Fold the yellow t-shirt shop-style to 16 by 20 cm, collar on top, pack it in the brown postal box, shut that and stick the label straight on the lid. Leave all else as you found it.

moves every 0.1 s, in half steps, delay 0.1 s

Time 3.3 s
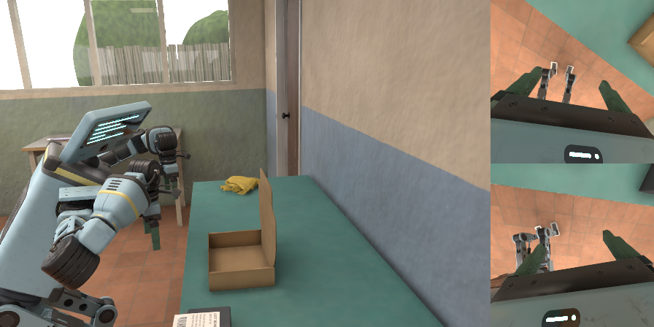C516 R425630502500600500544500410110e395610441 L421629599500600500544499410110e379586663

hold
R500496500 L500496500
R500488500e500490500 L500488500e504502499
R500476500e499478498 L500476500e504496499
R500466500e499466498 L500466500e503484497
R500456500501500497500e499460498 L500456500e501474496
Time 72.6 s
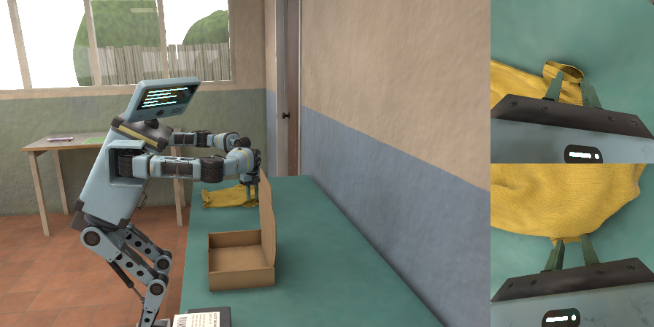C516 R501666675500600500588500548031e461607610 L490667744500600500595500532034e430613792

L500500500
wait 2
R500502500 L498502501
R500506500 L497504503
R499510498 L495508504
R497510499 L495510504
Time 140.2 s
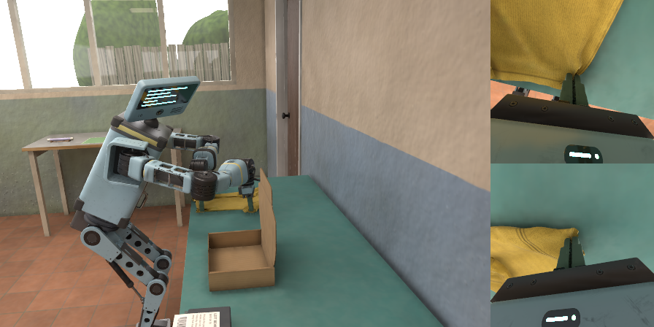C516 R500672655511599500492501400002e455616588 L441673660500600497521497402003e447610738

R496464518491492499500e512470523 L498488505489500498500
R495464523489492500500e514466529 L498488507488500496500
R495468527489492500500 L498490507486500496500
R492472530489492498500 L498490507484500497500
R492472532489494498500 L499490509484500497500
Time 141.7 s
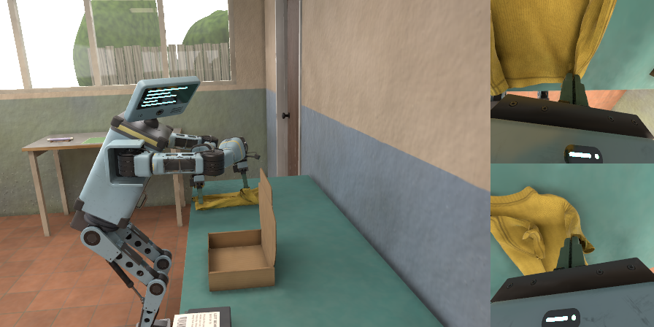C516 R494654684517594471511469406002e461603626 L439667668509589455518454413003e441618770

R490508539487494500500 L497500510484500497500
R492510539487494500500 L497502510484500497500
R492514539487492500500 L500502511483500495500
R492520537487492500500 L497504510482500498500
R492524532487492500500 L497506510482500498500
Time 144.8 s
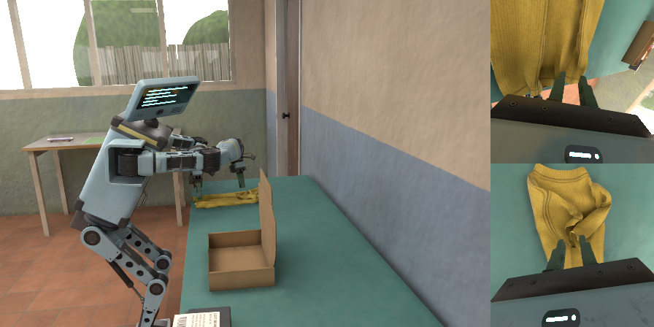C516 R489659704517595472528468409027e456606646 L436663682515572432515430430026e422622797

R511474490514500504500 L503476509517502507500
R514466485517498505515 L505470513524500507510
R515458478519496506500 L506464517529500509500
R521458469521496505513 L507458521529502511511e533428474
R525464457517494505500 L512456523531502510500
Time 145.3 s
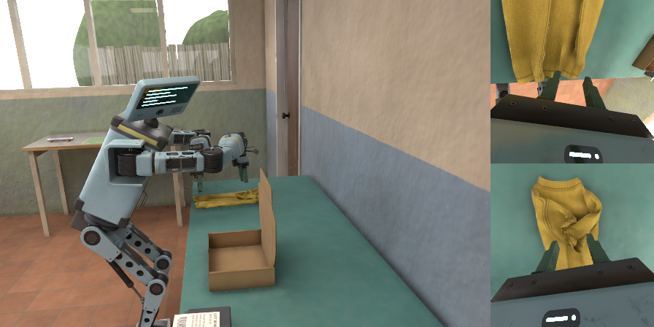C516 R492651699513598486530483406059e459604636 L437656686509584447519446418050e429612793

R526470446511494502511 L521456529530502508514
R524476443507492502500 L532454536532500506500
R526480442505492502511 L540452541531500504515
R528480441504492501500 L545452544531500504500
R526480442504492501509 L545452544533500503512
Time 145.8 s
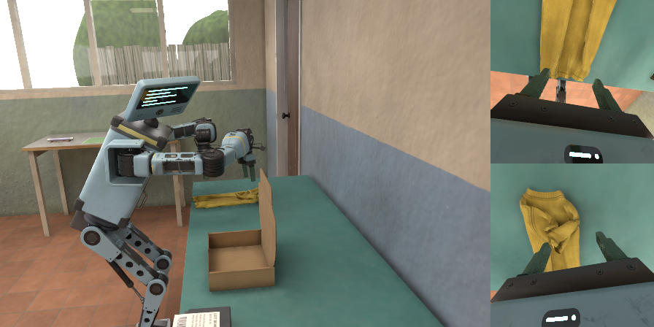C516 R500643684511599496537492407086e462602619 L445643695503596474521474406083e434594787

R523480445504492501500 L542452541531500504500
R521484450504492501505 L538458535527500503505
R517488462e496492465 L529470528520500502500
R512492475503496501500e499490479 L520480521515500501500
R506494487 L510488511e500484494
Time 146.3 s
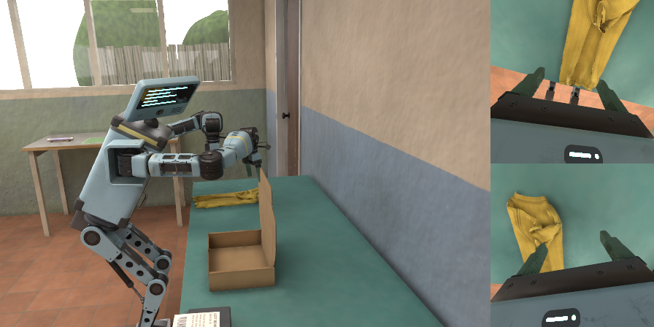C516 R505639671511599501543496410100e461601607 L455632705500600498521498402100e436583781

Le499488496
L503500501
hold
R502500499500500500497
R503502501500496500497 L505502502500494500500
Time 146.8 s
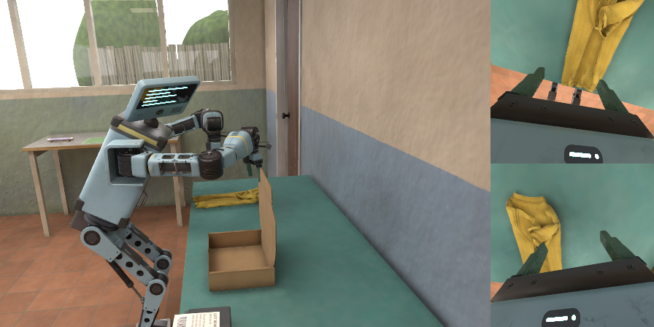C516 R506639670510599501544497410100e461600605 L456631706500600500521500402100e436580780

R504504505500492500500 L512504504498488501496
R505506507502486499500 L521508505497482503500
R505506509503480501494 L526508508497476503493
R505506509503476501500 L530508508497472503500
R506506511504474501496 L536510511497470503496
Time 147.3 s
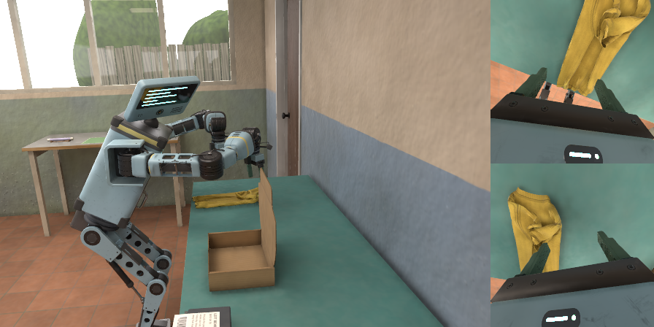C516 R507640672509599504557498418091e461601606 L462633707498600497539499408092e436582781

R507508513504474501500 L536512511497470503500
R508508512504474501497 L536512511497470503496
R508508510503474501500 L536512511497468503500
R508506510503474501496 L536510511497468503496
R506508511504474501500 L537510510497468503500
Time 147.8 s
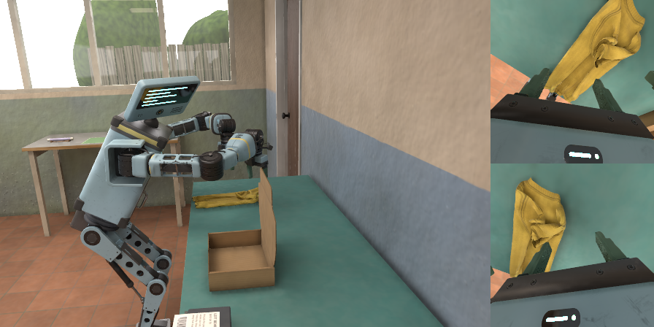C516 R509642675506599510576502435080e461602609 L472636710495600493564498424080e436585781

R506508511504474501496 L537510508497470503496
R506508511504474501500 L535510509497470503500
R507506513504474499496 L536510511497468503497
R506506511502474499500 L536510511497468503500e501500497
R508508510503472501496 L537510510495468504496
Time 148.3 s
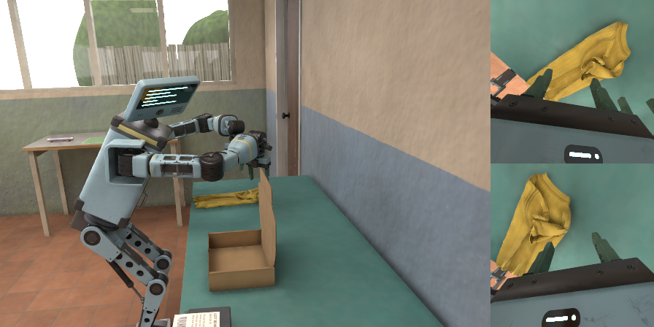C516 R511644678504599514588504454072e461604611 L481639713494599489583499444073e437587780

R508508510504474501500 L537510508495470504500
R506508511504474501496 L537512508497470503496
R506506511503474501500 L537512510497468503500
R506506511503474501497 L536510511497468503496
R506508511504474499500 L536510511497470503500
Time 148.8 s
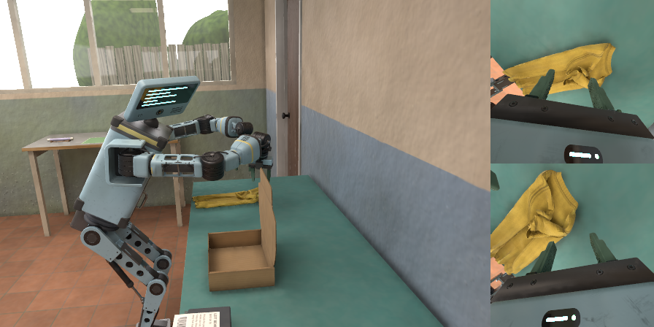C516 R513646681497598517598506480061e462604616 L492642716494598483597501474061e439589778

R506508511504474501496 L537510510497470503496
R508508510504474501500 L537510510497468503500
R508506510504474501496 L537510510497468503496
R506508511503474501500 L537512510497470503500
R505510509502474499494 L537514510497470503494
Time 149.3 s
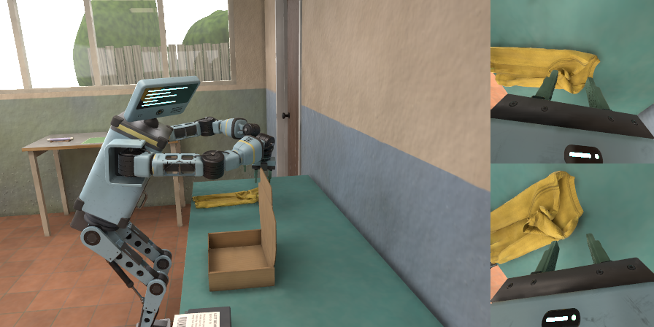C516 R514648684492598520600507506053e461604623 L503645719496598479600505503053e441592774

R504520511504476499500 L539526508497472503500
R504534511504478501495 L538544506496476501496
R504548511503486501500 L530556502498486501500
R501552510 L521560499500496500497
R500544506e499514509 L514550497
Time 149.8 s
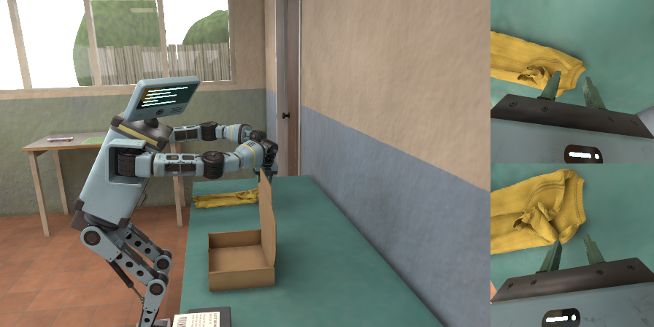C516 R515658687488597520597507522042e460608629 L511657720498597476598507520040e443599768

R499532504 L509536497
R499514503 L506518498
R499506503500500500497
R500500500
hold
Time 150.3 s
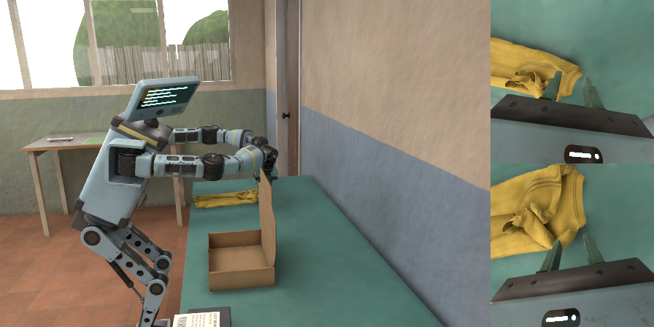C516 R515662688488597521597507522039e460610630 L513662720498597476598507520040e444602766

hold
L500500500
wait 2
R500502500500500500511 L500502500500500500510
R500506500 L497508499
R498510501 L497510499
R499510503 L497512499
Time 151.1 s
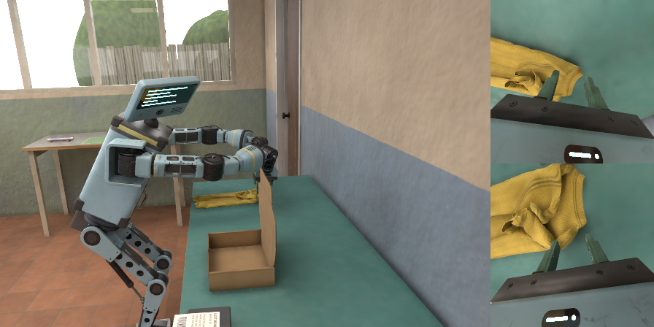C516 R515663687488597521597507522050e460610630 L512663719498597476598507520050e444602766

R499510503 L497512499
R499512503 L497512497
R498512501 L499510496
R498510501 L499510498
R498510501 L497510499
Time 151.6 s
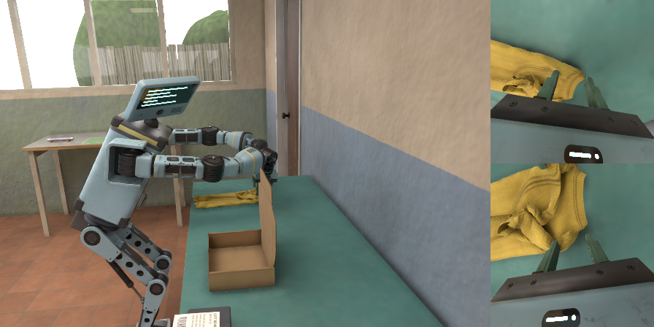C516 R514666688488597521597507522050e460612630 L512666719498597476598507520050e444604766

R499510503 L497512499
R498510501 L497512499
R498510501 L499510498
R500512500 L499510498
R499512503 L499512498
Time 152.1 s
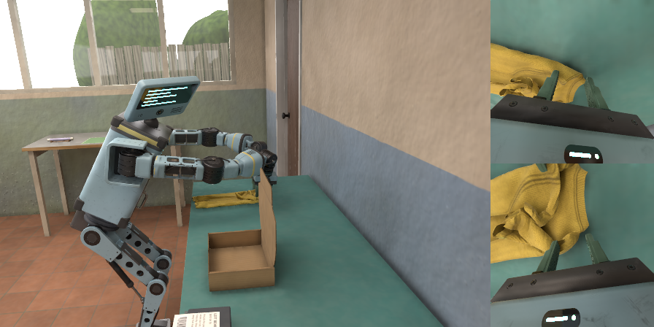C516 R514669688488597521597507522050e459613630 L511669719498597476598507520050e444605766

R498510501 L498512501
R500510500 L500510500
R502510499 L500510500
R500510500 L500510500
R500508500 L500508500
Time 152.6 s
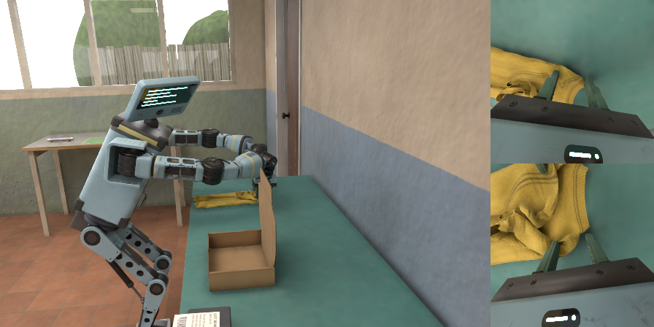C516 R514672688488597521597507522050e459615631 L511672718498597476598507520050e444607766

R500508500 L500508500
R500508500 L500508500
R500508500 L500508500
R500508500 L500508500
R500500500 L500500500
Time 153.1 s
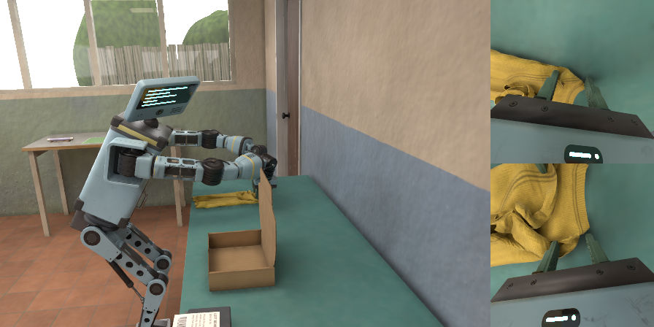C516 R514673688488597521597507522050e459615631 L511673718498597476598506520050e444608765

hold
hold
hold
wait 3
R500504500 L500504500
R500506500499500498494 L500506500500500500494
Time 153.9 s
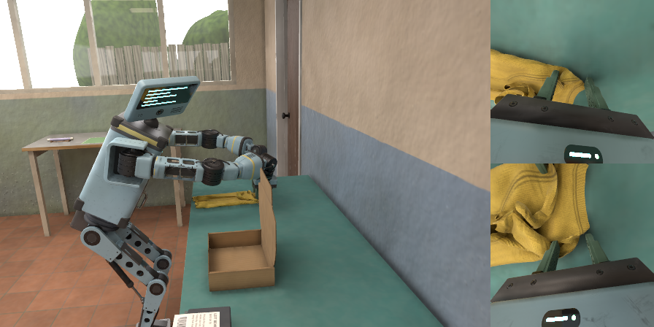C516 R514673688488597521597507522050e459615631 L511673718498597476598507520050e444608766

L499508498
R498506501500500500493 L497508497500500500495
R496506499 L495508498
R496506499500500500494 L493508498501500502494
R496506499 L490508497
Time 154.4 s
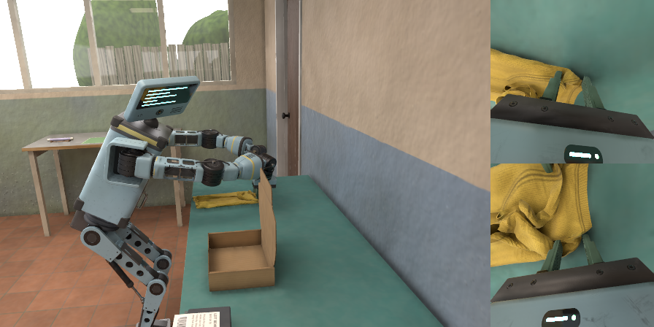C516 R513673688488597520597507522034e459616630 L511673718499597476598506520034e444608766

R497508499499500498494 L493508498501500502495
R496508499 L493508498
R496508499500500500495 L495508498500500500495
R496508499 L495508498
R497508499500500500495 L496508499500500500494
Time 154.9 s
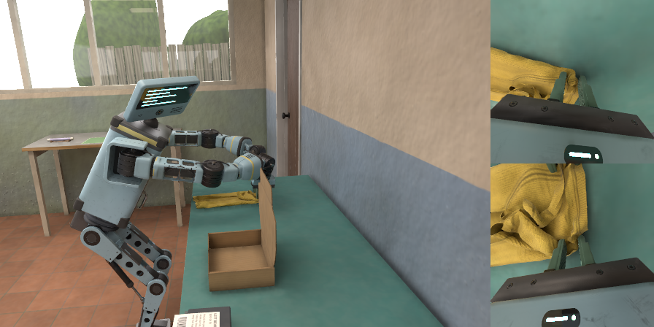C516 R512673688488597520597507522023e459616628 L509673718499597476598506520024e443607768

R496508499 L496508499
R496508499500500500494 L496508499500500500495
R496508499 L494508500
R496508499500500500496 L496510499500500500495
R495508498 L494508500
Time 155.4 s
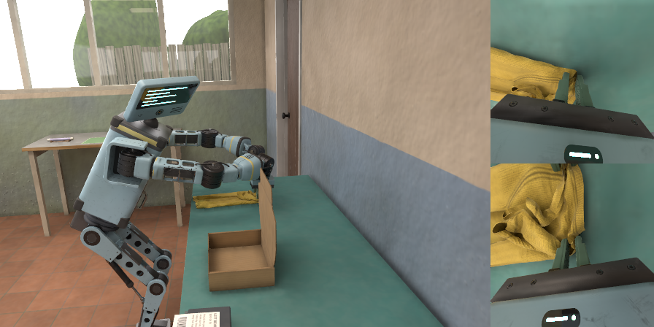C516 R510673688488597520597507522009e459617626 L508673717499597476598506520009e443607769

R496508499500502500495 L494510500
R496508499 L493510498
R495508498 L491508499
hold
hold
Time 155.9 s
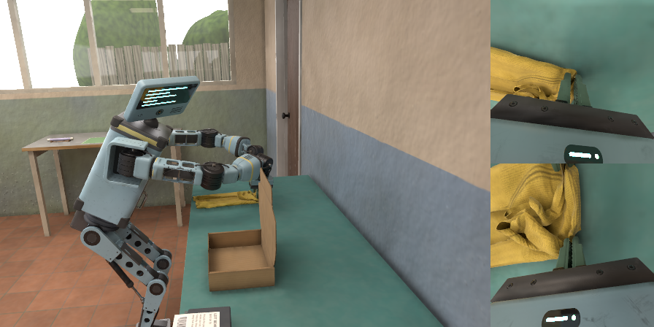C516 R509673688489597521597507521003e459618624 L506673717499597476598506520008e442607770

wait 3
L500500500500500500500
hold
L502502499500500500495
hold
L500500500
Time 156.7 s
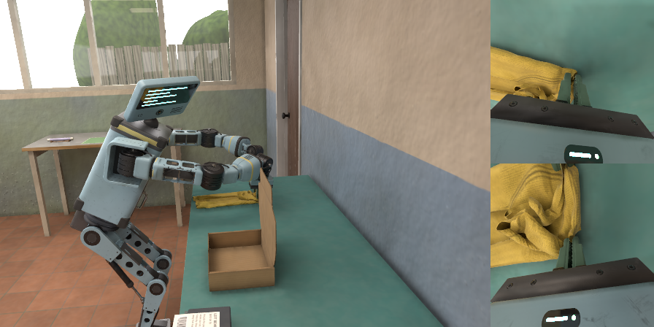C516 R509673688489597521597507521003e459618624 L507673717499597476598506520005e442607770

hold
hold
hold
L500502500500500500510
L500502500500500500507
hold
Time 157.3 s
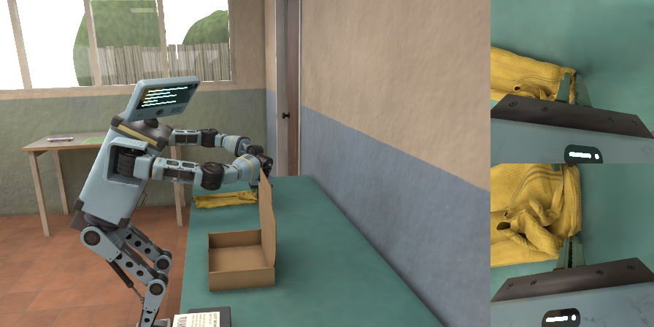C516 R509673688489597521597507521003e459618624 L506673717500597476598506520012e442607771

L502502499500500500494
L502502499500500500494
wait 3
L500502500500500500490
hold
hold
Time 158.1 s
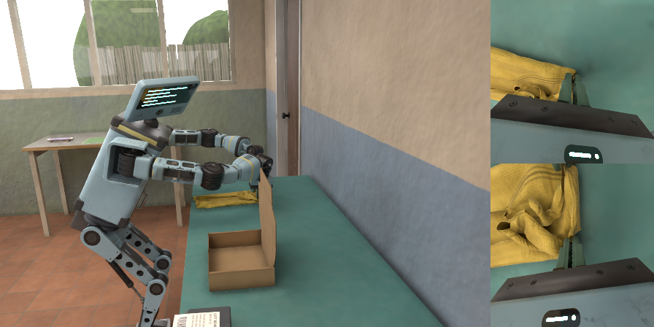C516 R509673688489597521597507521003e459618624 L506673717500597475598505520005e442607771

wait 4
R502500499499500498500 L503500503502500499500
R504494501500500494500 L506498504504498499500
R511488502501500491500 L512492504504498494500
R518484502502500489500 L518488504505498490500
R527486505504500486500 L528488507506498487500
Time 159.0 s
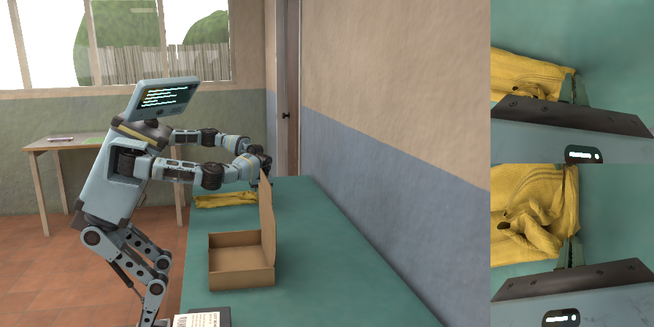C516 R511671688494598521598502521003e459617622 L508672718503597478598502521005e442606771

R535490509505502483500 L535492509505498485500
R537494510505502483500 L537494508503498484500
R532492508502502482500 L530492508503498484500
R518486502503502484500 L517484505503498484500
R504478499503502484500 L503476501503498484500
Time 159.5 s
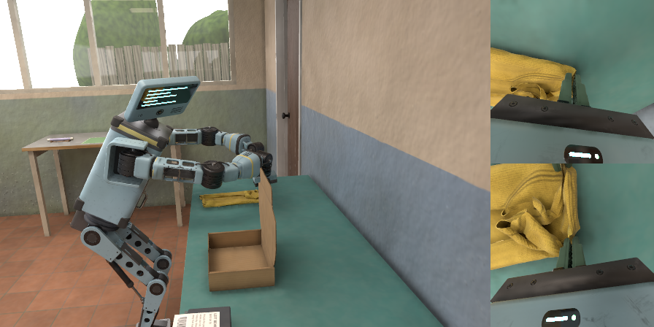C516 R519668690509597524597486520003e460616623 L517669720517597482597487523005e443604770

R493472498504502486500 L493468498504498486500
R489466498504502488500 L489464498502498489500
R488466496502502489500 L486462496502500489500
R484468497502500489500 L483466495504500488500
R482470496502500489500e500488464 L480468497504498486500
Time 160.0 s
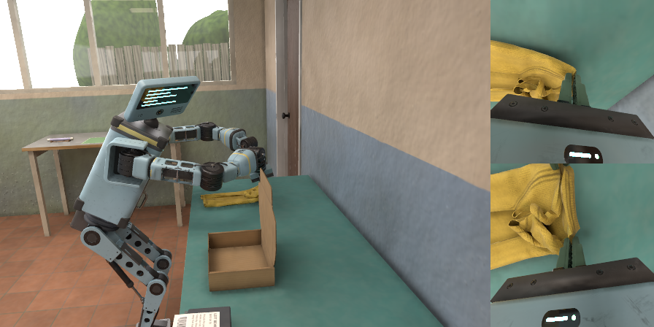C516 R517660689521594527595474518003e460615613 L514660719529594485594474523005e440599777

R481472494504502486500 L475468496502498487500
R476476493504502486500 L473470495502498487500
R475478494504502486500 L473474495504498486500
R473482495504502486500 L470480493504498486500
R470484493504502486500 L468482492504500486500e487478517
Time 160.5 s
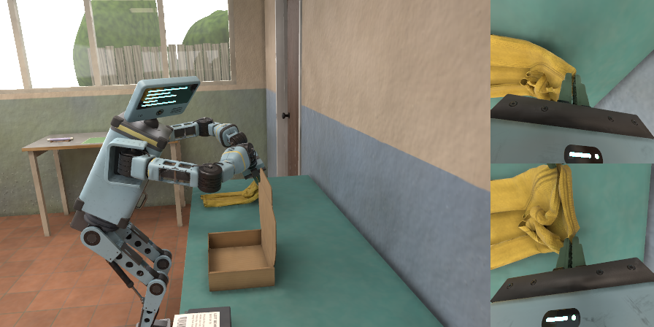C516 R510652688535589530590459515003e459613602 L506651717543589488589460524005e435592785

R470486492502502487500 L466484493504498486500
R470488492502500487500 L466486493504498486500
R470494493502500489500 L468492492502498489500
R475494494503502490490 L470494493502500489500
R482496496502502493500 L477498495501500491500
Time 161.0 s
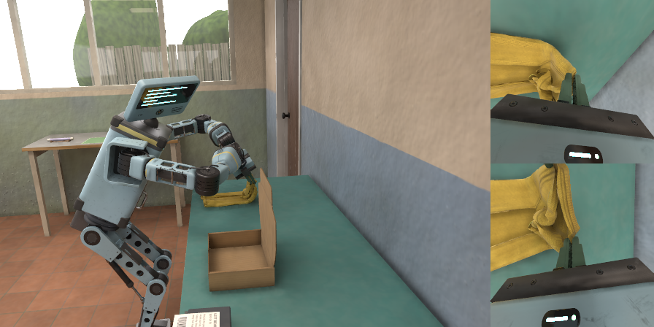C516 R502650686545584531585450513003e458614595 L498648716553584491583450524005e433589788

R486498496502500493500 L484498497501500496500
L491500499501500497500
hold
hold
hold
hold
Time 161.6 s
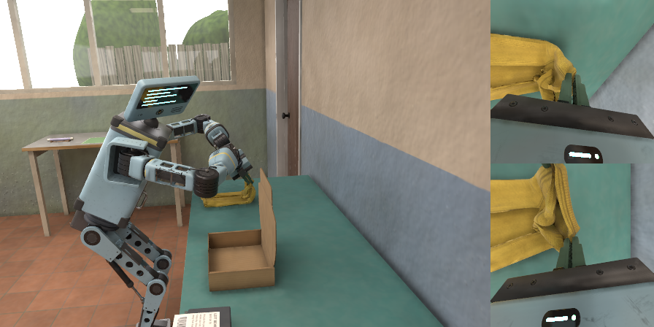C516 R500649685548582532583446512003e457615593 L495647715556582491582447523005e432589789

hold
B499500500
B491499500
B477498500
B462496500
B450495500
B446494500
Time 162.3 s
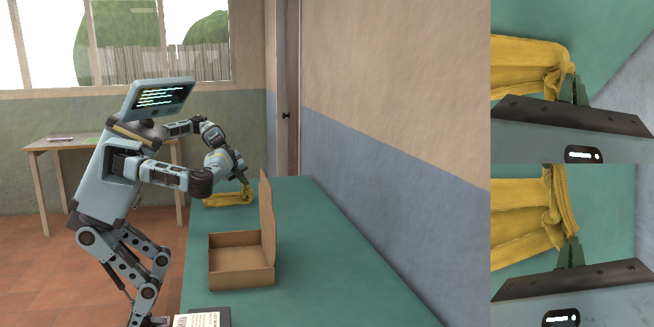C516 R492650684547582532584447512003e448615591 L487648713556583491582448523005e423589787

B449495500
B458496500
B472497500
B488498500
hold
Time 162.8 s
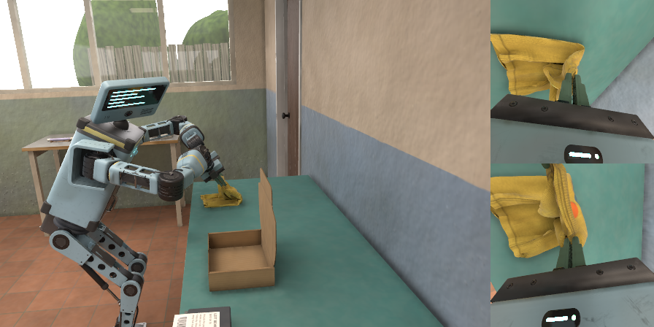C516 R465649678548581532583446512003e423615586 L460647708556582491581447523005e398589782

hold
hold
hold
hold
hold
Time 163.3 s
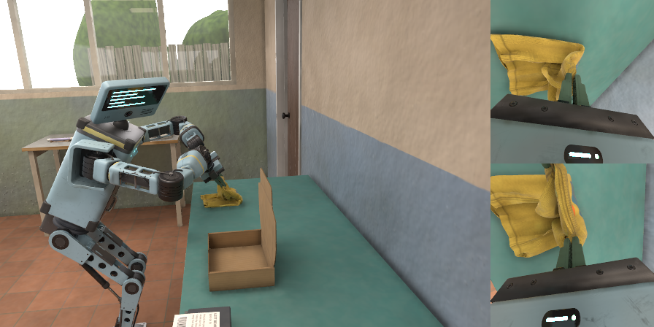C516 R466649678548582532583446512003e423615586 L461647708556582491582447523005e399589782

hold
R496500499501500497500 L494500500501500497500
R489502500501502496500 L487502498500500494500
R486504496501502491500 L482504496501498491500
R482506496502502489500 L477508495502498489500
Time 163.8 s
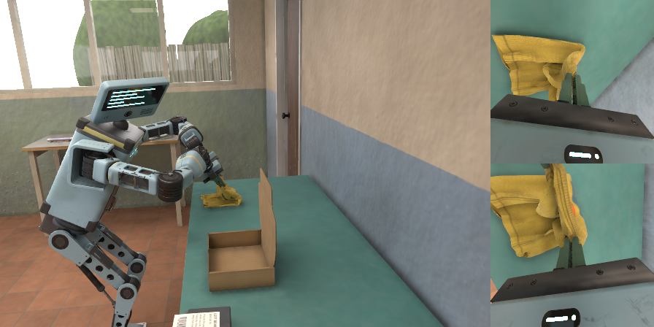C516 R465649678549581532583445512003e423615585 L460648708558581491580445523005e398589782

R479508495502502489500 L473510495502498487500
R476510498502502487500 L469510496502498487500
R476512498502502487500 L470512498504498486500
R475516496502502487500 L471516497504498486500
R477516495502502487500 L471518495504498486500
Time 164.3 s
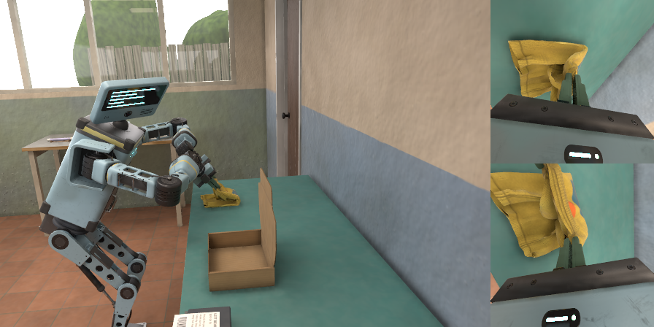C516 R459652677559574533576436509003e421619582 L452650706567574494573436524005e398593783

R480518497502502487500 L473518495504498488500
R480520498502502489500 L475524496504498488500
R480522498502502489500 L476526498502498489500e507518491
R482524498502502489500 L478526499502498489500
R482526498502502489500 L480526498504498488500
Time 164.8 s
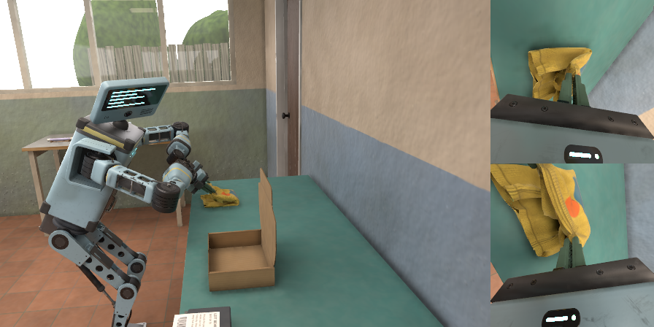C516 R453658676568565533567426506003e418626581 L444657705576565498564427523005e400599781

R484526497502502487500 L480528497504498488500
R487526498502502487500 L482528498504500488500e510522482
R489526500500502489500 L485528499503500490500e521482463
R492522501501500491500 L489526500503498490500e536434439
R494518500502500493500 L494518500502498493500e532430434
